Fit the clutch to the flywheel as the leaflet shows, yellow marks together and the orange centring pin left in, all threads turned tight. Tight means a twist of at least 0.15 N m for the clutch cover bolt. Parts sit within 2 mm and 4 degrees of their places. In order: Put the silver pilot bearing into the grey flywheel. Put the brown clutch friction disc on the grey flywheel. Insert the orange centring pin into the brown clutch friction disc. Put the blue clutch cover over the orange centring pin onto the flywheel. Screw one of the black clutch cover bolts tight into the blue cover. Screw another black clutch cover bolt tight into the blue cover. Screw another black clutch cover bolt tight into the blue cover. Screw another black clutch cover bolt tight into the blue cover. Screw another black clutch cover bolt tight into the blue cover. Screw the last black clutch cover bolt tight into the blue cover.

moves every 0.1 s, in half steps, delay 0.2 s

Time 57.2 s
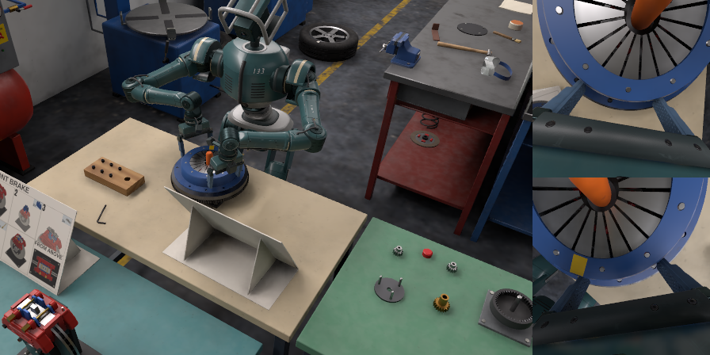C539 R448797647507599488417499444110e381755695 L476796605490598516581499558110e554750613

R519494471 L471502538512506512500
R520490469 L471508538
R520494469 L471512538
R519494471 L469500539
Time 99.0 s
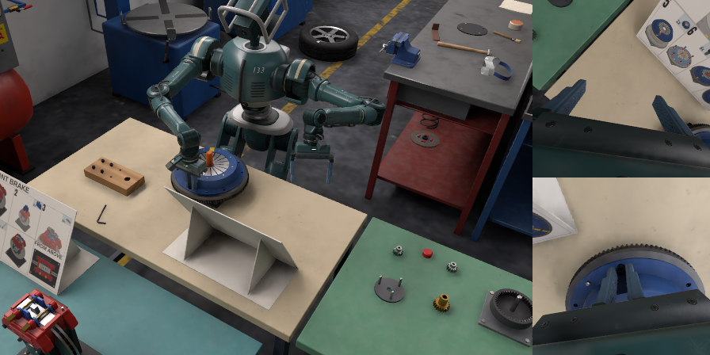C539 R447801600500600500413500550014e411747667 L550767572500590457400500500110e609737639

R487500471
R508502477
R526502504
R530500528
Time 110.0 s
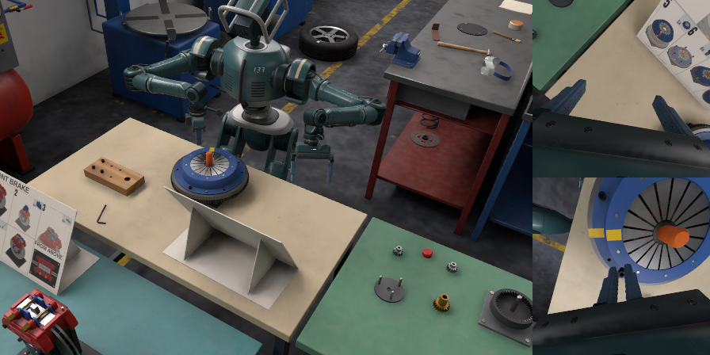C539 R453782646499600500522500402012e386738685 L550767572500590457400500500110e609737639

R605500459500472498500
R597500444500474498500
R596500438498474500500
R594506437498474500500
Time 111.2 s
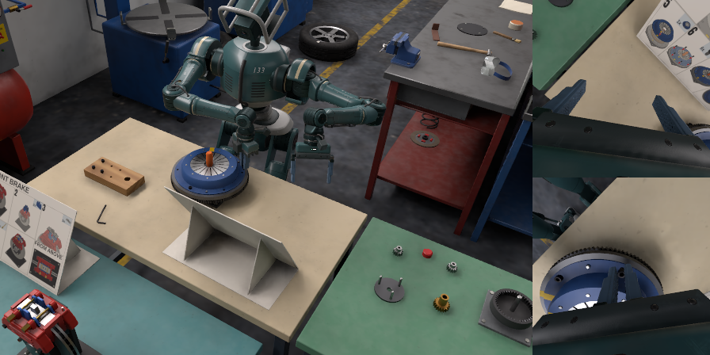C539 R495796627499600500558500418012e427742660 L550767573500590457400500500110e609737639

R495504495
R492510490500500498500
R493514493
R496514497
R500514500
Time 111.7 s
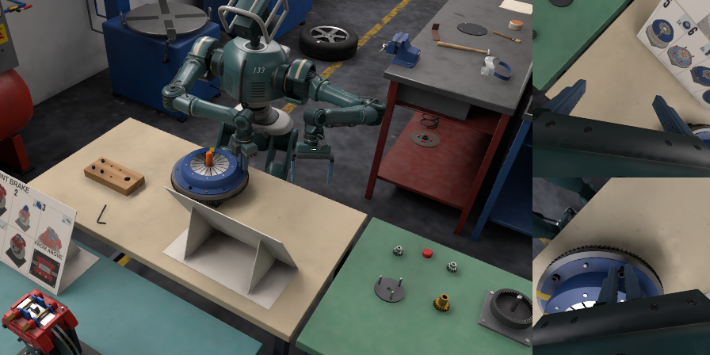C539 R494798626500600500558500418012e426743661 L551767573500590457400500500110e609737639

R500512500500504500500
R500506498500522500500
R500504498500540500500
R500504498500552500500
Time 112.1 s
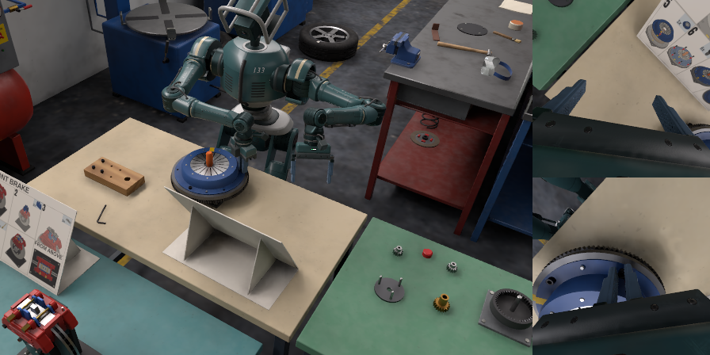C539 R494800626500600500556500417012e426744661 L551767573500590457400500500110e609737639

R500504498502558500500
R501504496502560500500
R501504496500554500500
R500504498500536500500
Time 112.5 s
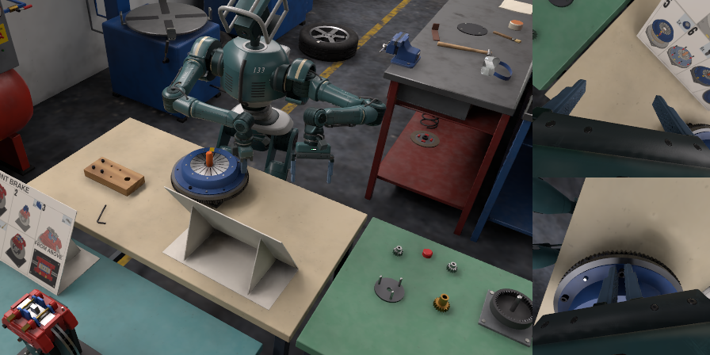C539 R494800626500600500521500402012e426745661 L551767573500590457400500500110e609737639

hold
hold
hold
R509502508500500500510
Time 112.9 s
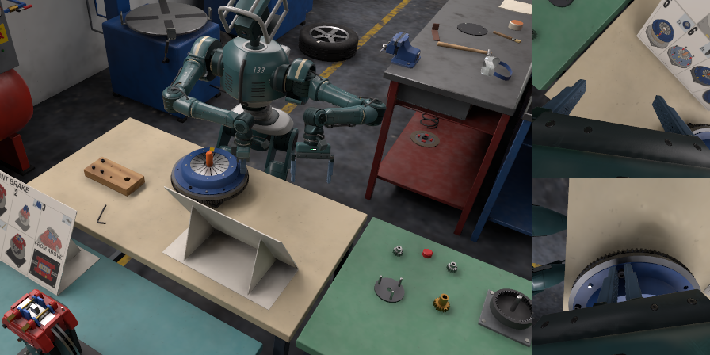C539 R494800625500600500500500400012e427745661 L551767573500590457400500500110e609737639

R509500516500500500503
R491500515
R469500505
R468500495
R487500480
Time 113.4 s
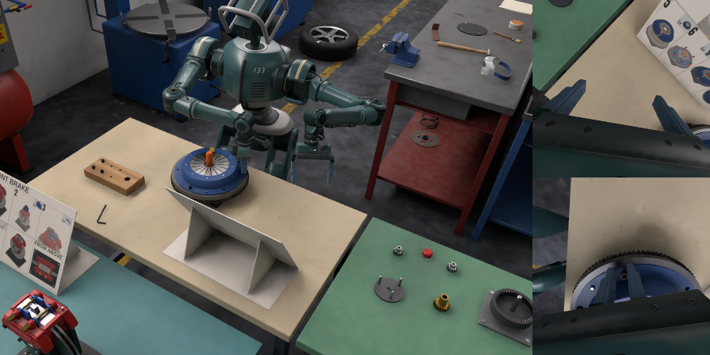C539 R494800626500600499500499400017e426745661 L551768572500591458400500500110e609737639

R512500478
R531500487
R532500504
R513500519
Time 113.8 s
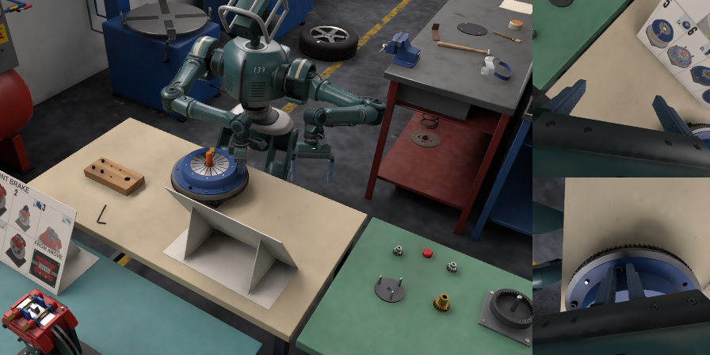C539 R492800625500600501501501400018e426745661 L550767573500590457400500500110e609737639

R480500521
R459500511
R465500494
R487500480
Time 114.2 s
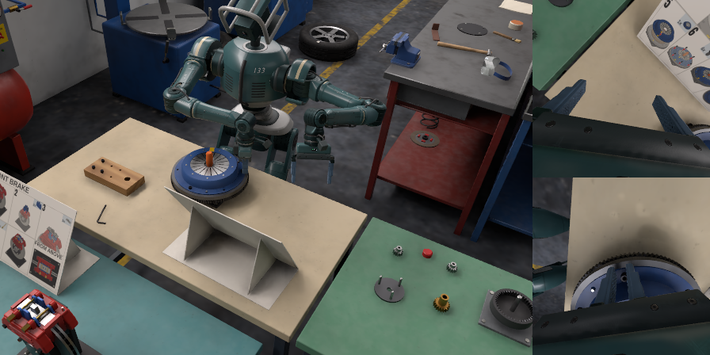C539 R495800626501600499501499400017e426745661 L551768572500591458400500500110e609737639

R512500478
R531500487
R532500504
R515500519
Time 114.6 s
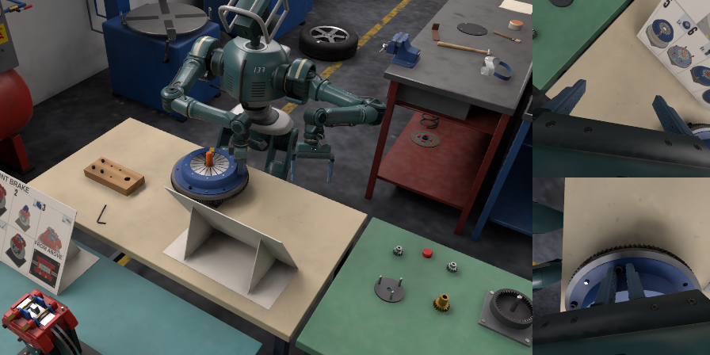C539 R492800625500600501501501400018e426745661 L551767573500590457400500500110e609737639

R482500521
R459500511
R463500493
R487500480
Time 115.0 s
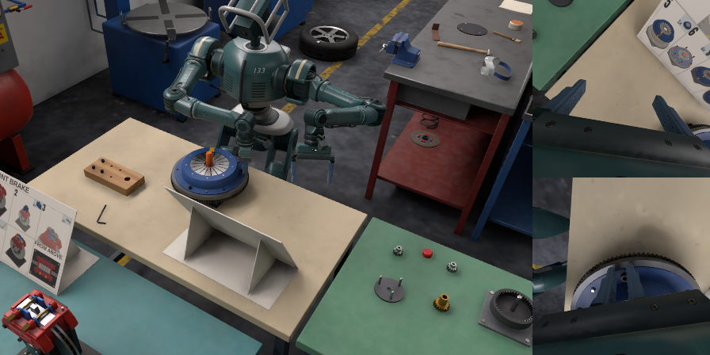C539 R495800626501600499501499400018e426745661 L551768572500591458400500500110e609737639

R512500478
R531502487
R532500504
R513500519
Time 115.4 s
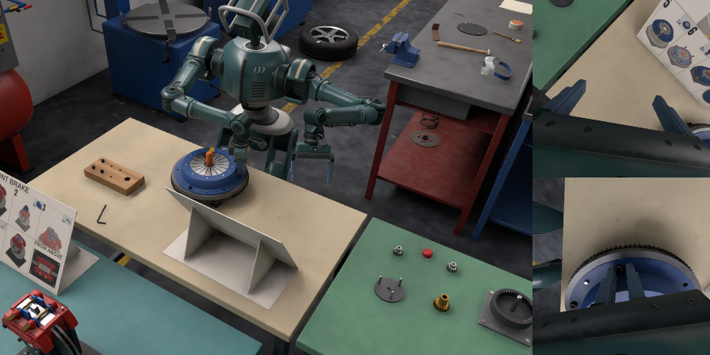C539 R492800625500600501501501400017e426745661 L550767573500590457400500500110e609737639

R480500521
R459502511
R465502494
R489500480
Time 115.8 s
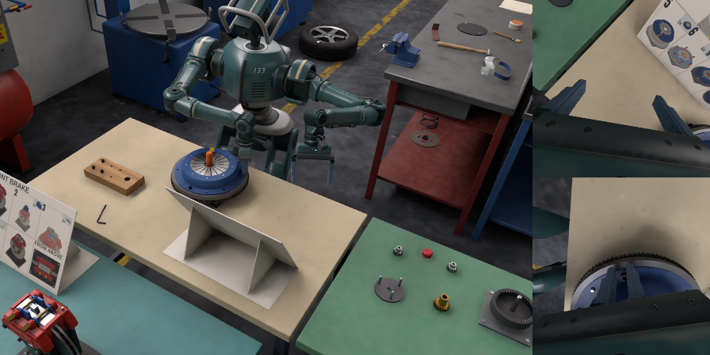C539 R495801626501600499500499400017e426745661 L551768572500591458400500500110e609737639

R512502478
R529502485
R521500496
R501500504
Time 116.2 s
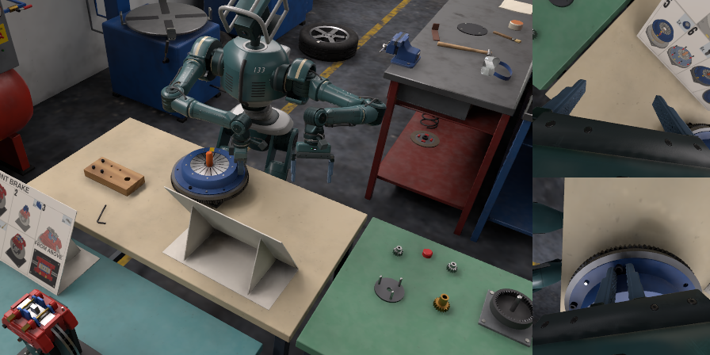C539 R492801625500600501501501400018e426745661 L551767573500590457400500500110e609737639

R489500504
hold
hold
hold
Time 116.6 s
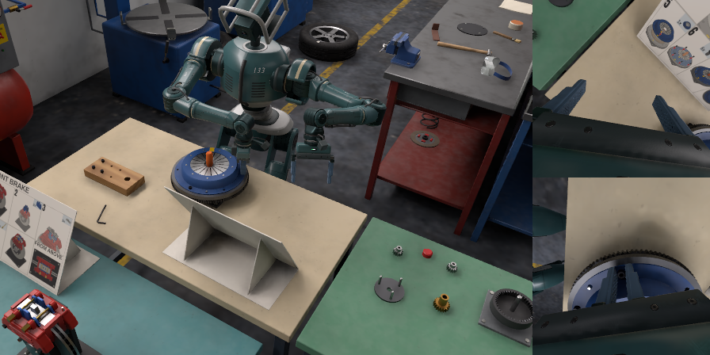C539 R494801625500600501500501400015e426745661 L551768572500590457400500500110e609737639

hold
R508500510
R511500516
R493502515
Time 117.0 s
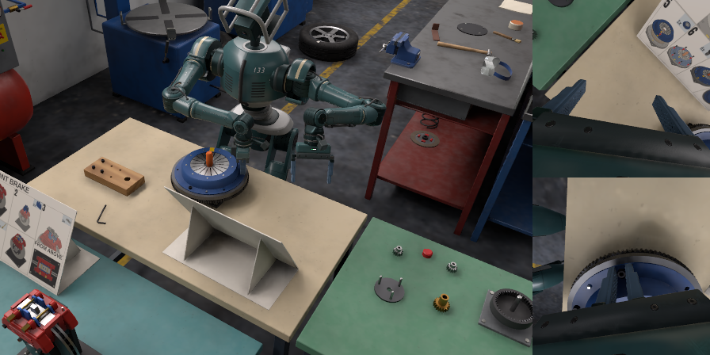C539 R494801625500600500500500400015e426745661 L551767572500590457400500500110e609737639

R474502512
R470502495
R487502480
R512502478
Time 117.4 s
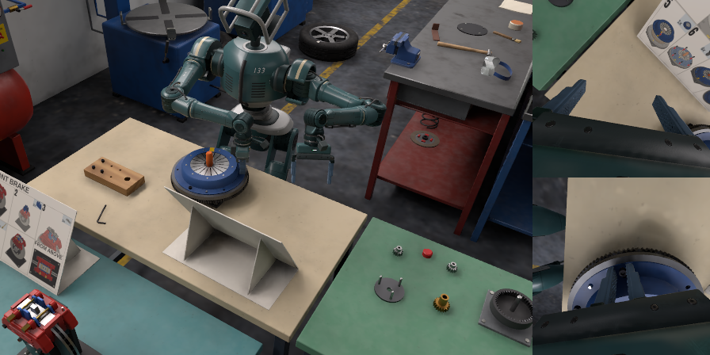C539 R492801626501600499500499400017e424745661 L551768572500591458400500500110e609737639

R531502487
R530500503
R513500519
R480500521
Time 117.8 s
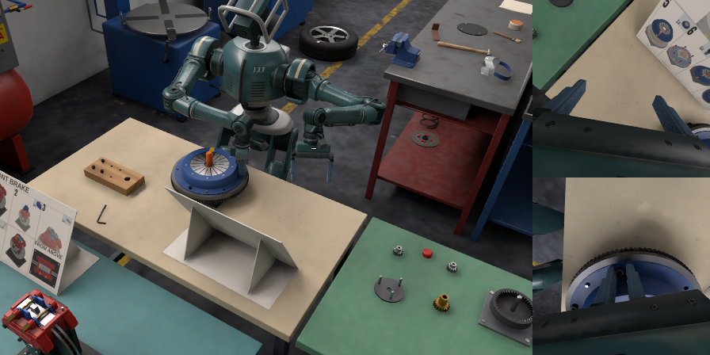C539 R494801625500600502501502400017e428745661 L550767573500590457400500500110e609737639

R461500512
R465500494
R487500480
R512502478
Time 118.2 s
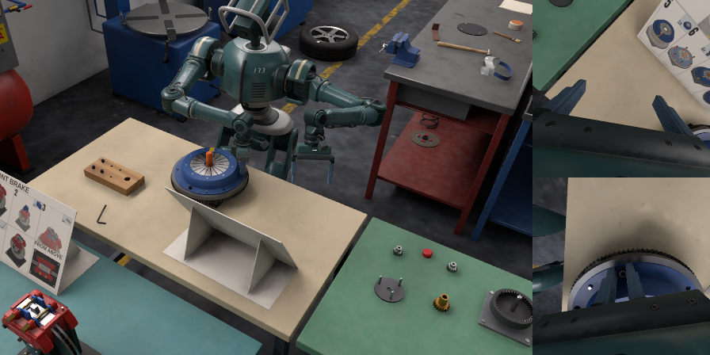C539 R492801626501600499500499400017e424745661 L551768572500591458400500500110e609737639

R531502487
R530500503
R513500519
R482500521e472508507
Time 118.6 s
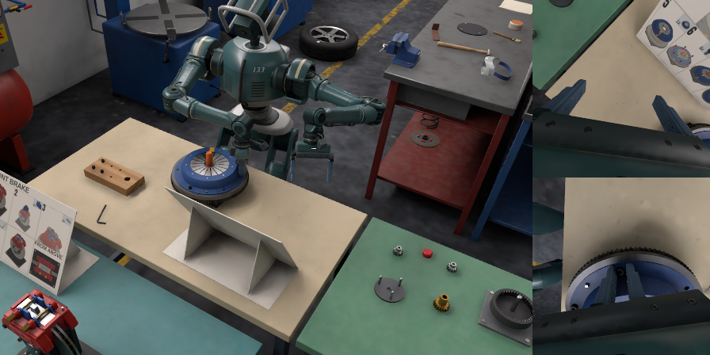C539 R494801625500600502501502400017e428745660 L550767573500590457400500500110e609737639

R461500512
R465502494
R487502480
R512502478
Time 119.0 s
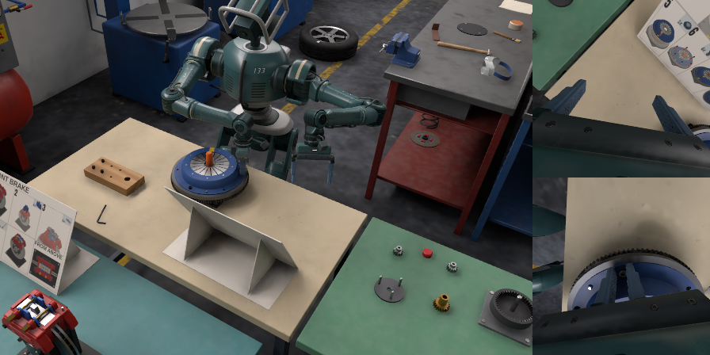C539 R492801626501600499500499400017e424746661 L551768572500591458400500500110e609737639

R531502487
R530502503
R513500519
R482500521
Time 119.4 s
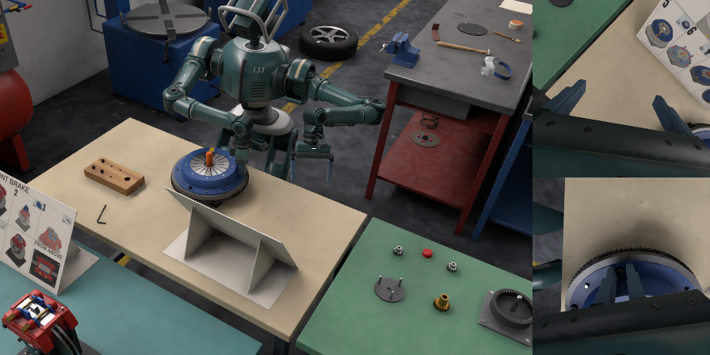C539 R493801625500600502501502400017e427746661 L550767573500590457400500500110e609737639

R461500512
R467500494
R487502480
R512502478
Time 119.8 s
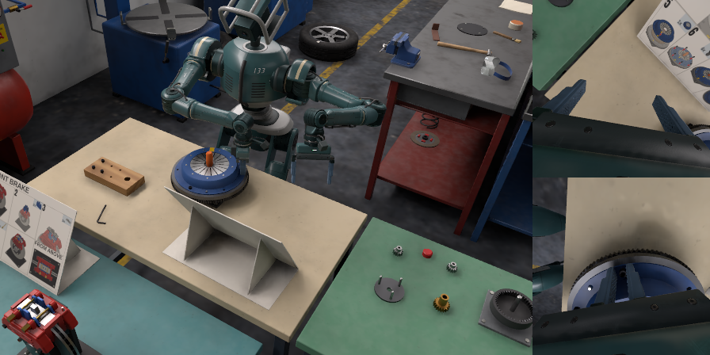C539 R492802626501600499500499400017e424746661 L551768572500591458400500500110e609737639

R531502487
R530502503
R515500519
R486500520
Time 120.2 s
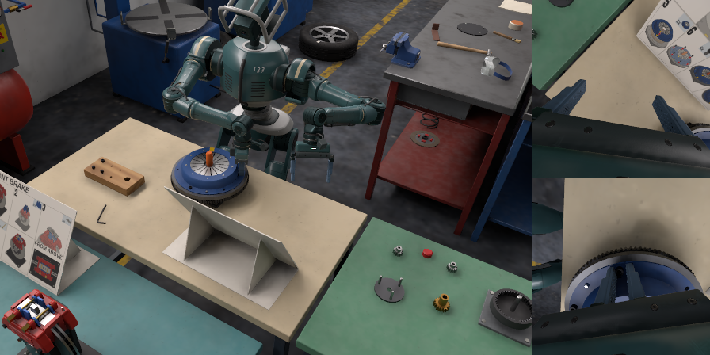C539 R493802625500600502500502400017e427746661 L550767573500590457400500500110e609737639

R463500512
R467500494
R487502480
R512502478
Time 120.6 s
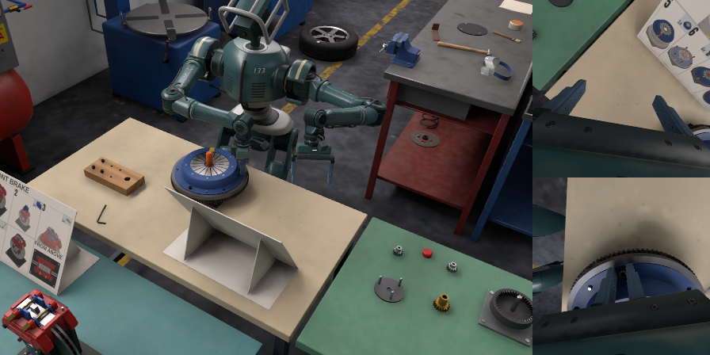C539 R492802626501600499500499400017e424746661 L551768572500591458400500500110e609737639

R529500485500498500500
R521498496498484500500
R501496504496464499500
R493496505496446497500
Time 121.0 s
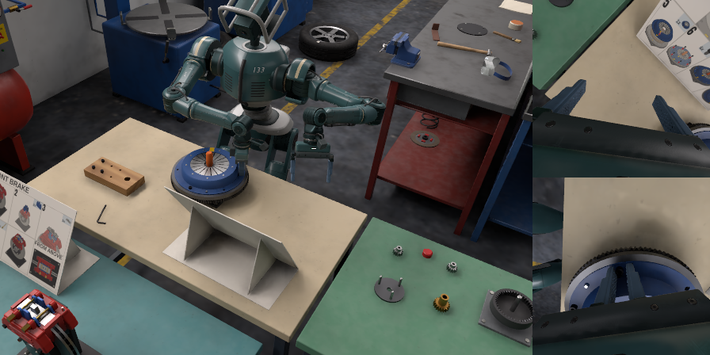C539 R493802625500600502501502400017e427746661 L550767573500590457400500500110e609737639

R493496503498434500500
R500498502498444500500
R502498502500462500500
R500500500500480500500
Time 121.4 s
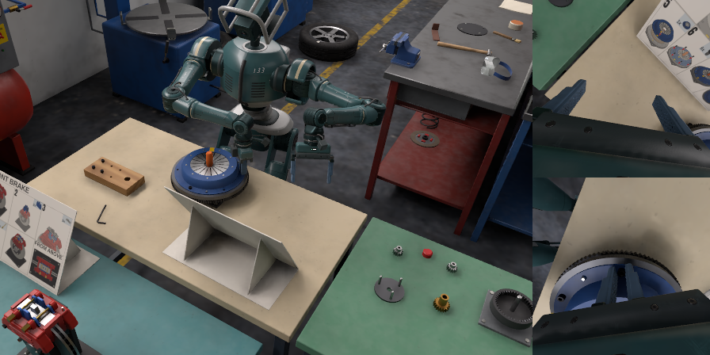C539 R493801626500600500535500406015e426745661 L550767573500590457400500500110e609737639

R500500500
hold
hold
R498500500500502500485
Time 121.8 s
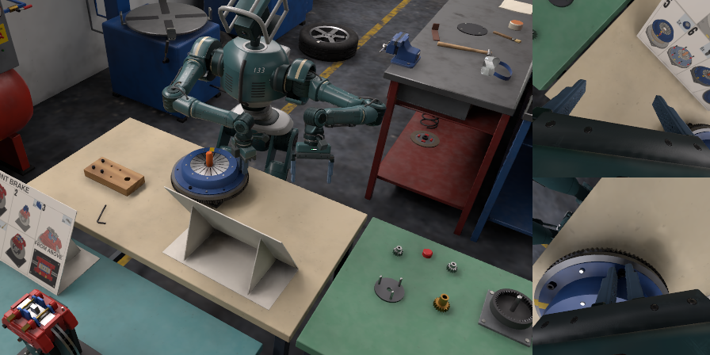C539 R494801626500600500552500415015e426744661 L551767573500590457400500500110e609737639

hold
R498500500500500500500
hold
hold
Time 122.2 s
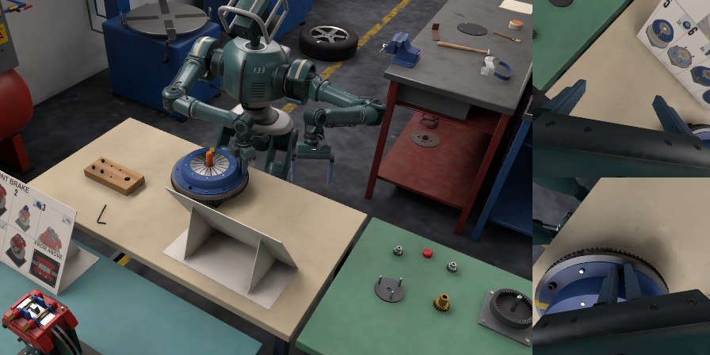C539 R494801626500600500552500414012e426744661 L551767573500590457400500500110e609737639

hold
R500500500500516500500
R500500498500534500500
R500500498500542500500
R500500498500540500500
R500500498500540500500
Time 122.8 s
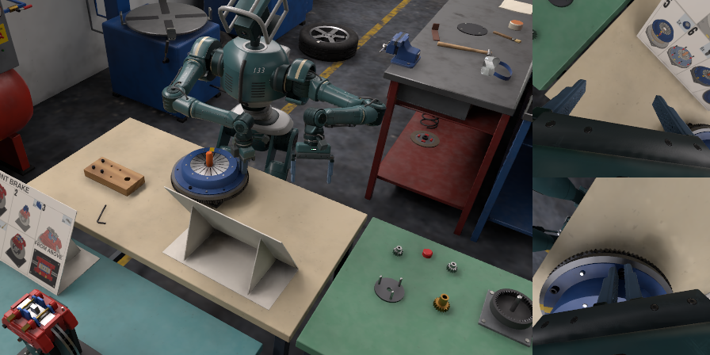C539 R494801626500600500541500409012e426744661 L551767573500590457400500500110e609737639

R502500498500540500500
R502500498500540500500
R502500498500540500500
R500500498500540500500
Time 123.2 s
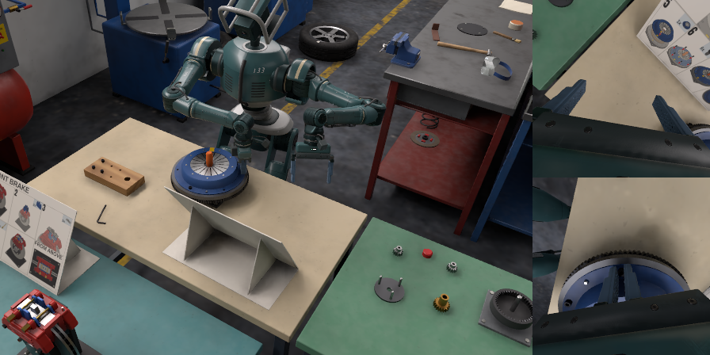C539 R494801626500600500513500401011e426745661 L550767573500590457400500500110e609737639

R500500498500540500500
R500500498500530500500
R500500500500488500500
hold
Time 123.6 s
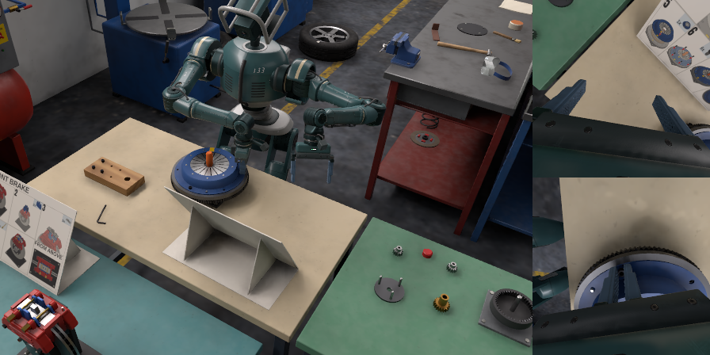C539 R494801625500600500485500401011e427745661 L551767573500590457400500500110e609737639

hold
R500500500500498500500
hold
R500500500500498500515
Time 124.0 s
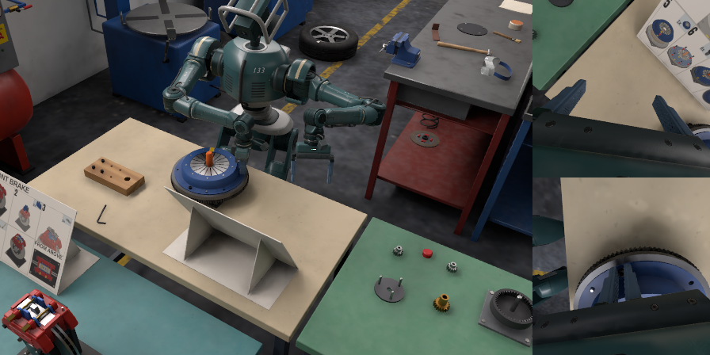C539 R494801625500600500490500401010e427745661 L551767573500590457400500500110e609737639

hold
R500500500500500500500
hold
hold
hold
